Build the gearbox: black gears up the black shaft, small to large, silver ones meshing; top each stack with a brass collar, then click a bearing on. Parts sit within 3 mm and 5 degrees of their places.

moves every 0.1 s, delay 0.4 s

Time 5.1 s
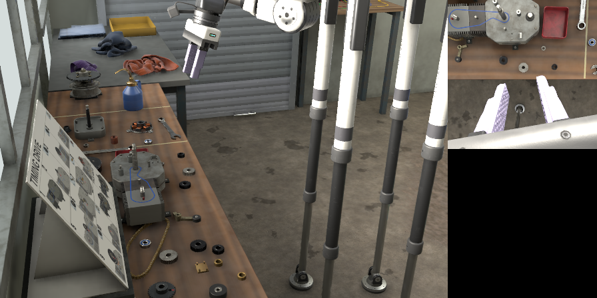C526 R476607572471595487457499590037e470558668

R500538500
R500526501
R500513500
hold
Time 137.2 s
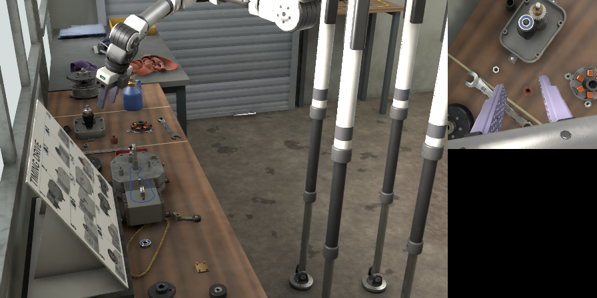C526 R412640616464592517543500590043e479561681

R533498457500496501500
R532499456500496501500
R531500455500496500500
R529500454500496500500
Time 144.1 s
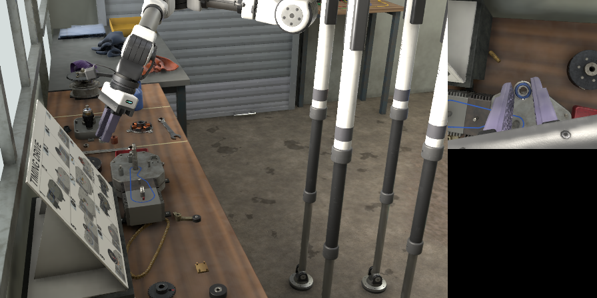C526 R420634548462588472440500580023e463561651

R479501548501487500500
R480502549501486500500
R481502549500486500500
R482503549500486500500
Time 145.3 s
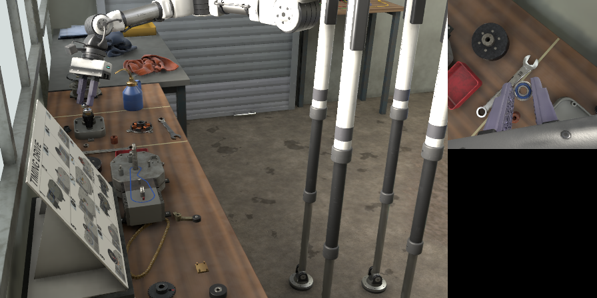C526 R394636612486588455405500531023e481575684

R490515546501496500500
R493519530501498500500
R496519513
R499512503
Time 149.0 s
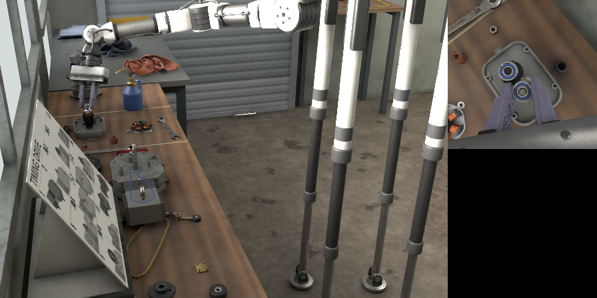C526 R387652642492588453401499516023e481586682

R499506500
R499505500500500500510
R500503500
hold
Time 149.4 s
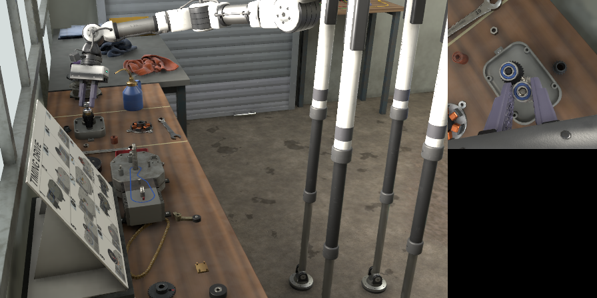C526 R387652642492588453401499516023e481586682

hold
R500499500
R500494500
R500488500
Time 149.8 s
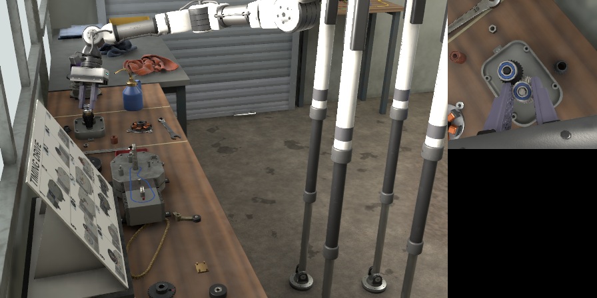C526 R387653642492588453401499516033e480587681

R500487498
R500490496
R500495497
hold
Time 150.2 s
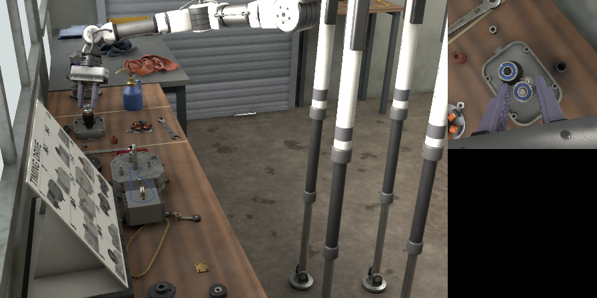C526 R387651642492588453401499516033e481586682

hold
R500500500500500500481
hold
hold
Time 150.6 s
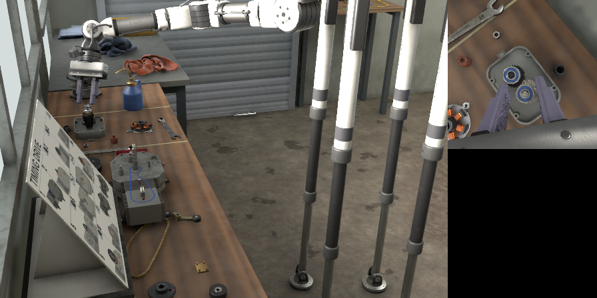C526 R387648641492588453401499516033e481584682

hold
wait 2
R500501500
R500503500
R500505500
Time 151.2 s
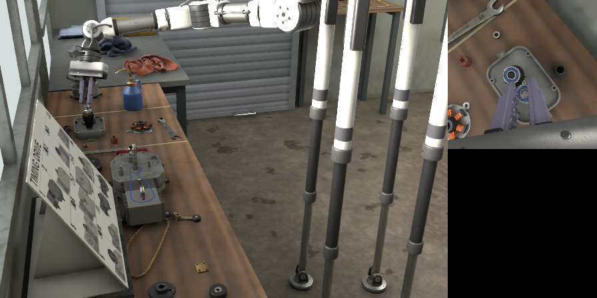C526 R387648641492588453401499516014e481584682

R500506500
R500504500
hold
hold
R500507500
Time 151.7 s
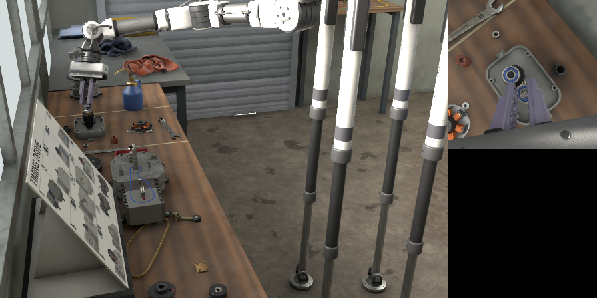C526 R387649641492588453401499516014e481585682

R500511499
R500515499
R500520499
R500522499
R500524499
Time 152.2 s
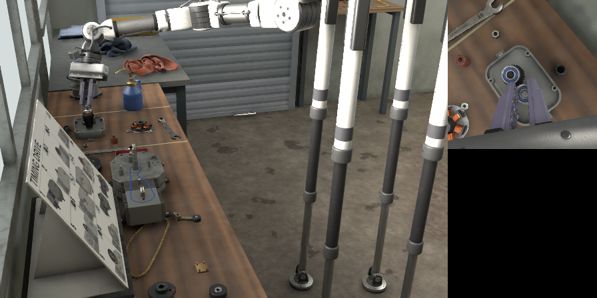C526 R387649641491588453401499516014e480585682

hold
hold
R500518499
R500512499
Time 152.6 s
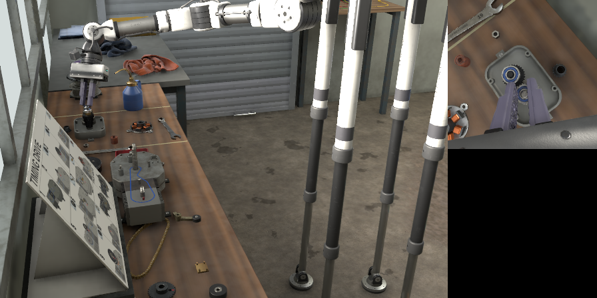C526 R387650641491587452401499516014e480586681

R500507500
R500504500
R500503500
hold
hold
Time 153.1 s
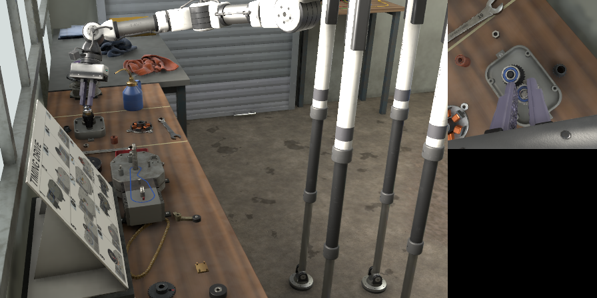C526 R387650641492587452401499516014e480586682

R501491503500500500540
R504478507500500500540
R513466508500500500540
R524461506501500500540
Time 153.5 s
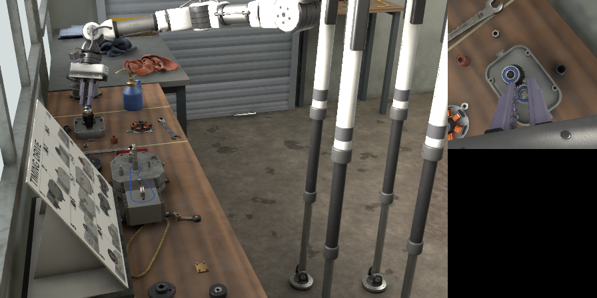C526 R387650641492588453401499516014e481585682

R533465503500500500540
R537471500500500499535
R532479498
R522486498
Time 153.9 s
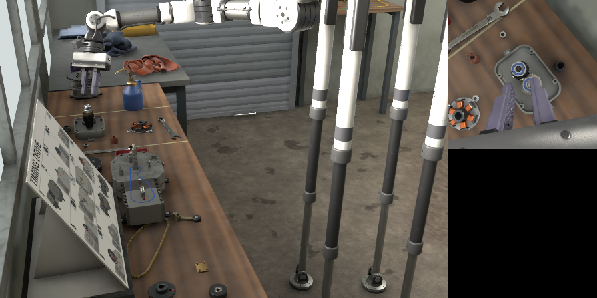C526 R392637644492588453401499516035e486579689

R511494499
hold
hold
hold
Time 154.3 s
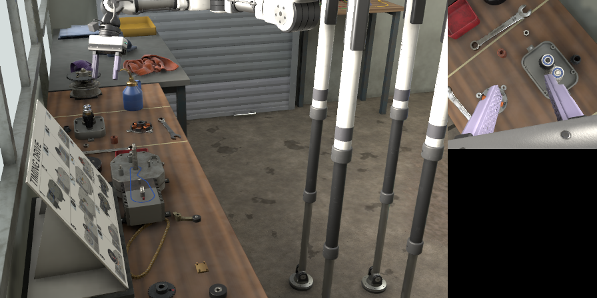C526 R405627644492588454401499516070e497573698

R500500500
hold
hold
hold
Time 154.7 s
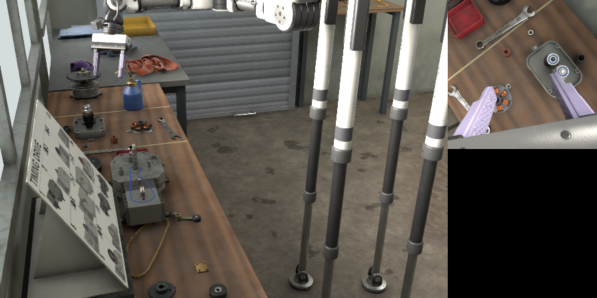C526 R406627644492588453401500516070e497573698

hold
hold
hold
hold
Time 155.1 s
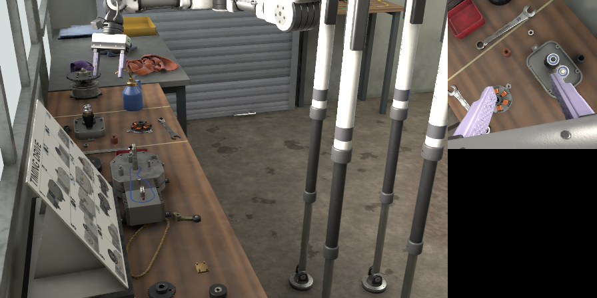C526 R406627644492588453401500516070e497573698

hold
hold
hold
hold
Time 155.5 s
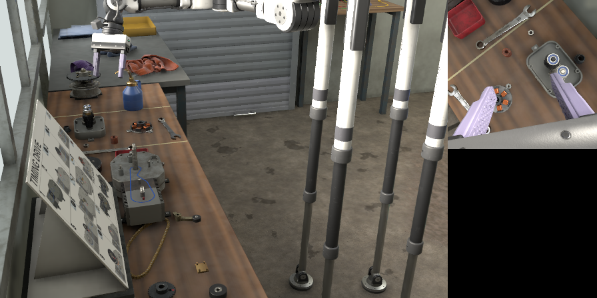C526 R406627644492588453401500516070e497573698

done
